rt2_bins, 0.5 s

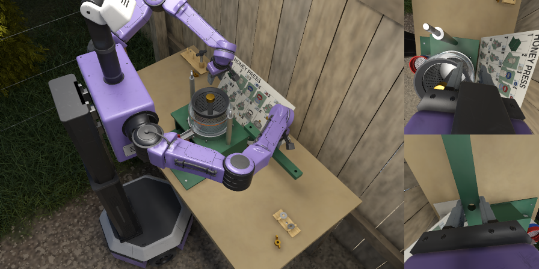R 548 -298 213, -1 0 -100, -99 -16 1, 36. L 471 61 333, -3 30 -95, 100 8 0, 40. Base. Camera -50 -888 1394, 26 54 -80, 89 -45 -1

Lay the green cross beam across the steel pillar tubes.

0 111 188 203 128 128 128 186 135 167 102 119 127 201 147 128 128 128
